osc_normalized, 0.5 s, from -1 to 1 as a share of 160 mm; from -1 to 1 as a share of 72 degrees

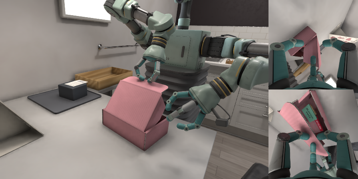R 449 49 194, 36 -3 -93, -39 90 -18, 24, tips 0 -20 133, 17 10 133, -18 10 132. L 548 215 133, 35 -64 -68, 93 13 35, 57, tips 0 37 138, 32 -18 138, -32 -18 138. Base. Camera 978 379 381, -76 -56 -34, -61 79 5

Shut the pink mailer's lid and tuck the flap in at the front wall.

[0.002, 0.001, 0.001, -0.003, 0.000, 0.000, 0.67, 0.000, 0.000, 0.000, 0.000, 0.000, 0.000, 0.000, 0.000, 0.000, 0.319, -0.277, 0.041, -0.011, 0.045, -0.158, -0.04, 0.000, 0.042, 0.037, 0.030, -0.016, 0.031, -0.031, -0.017, 0.032, 0.000, 0.000, 0.000]
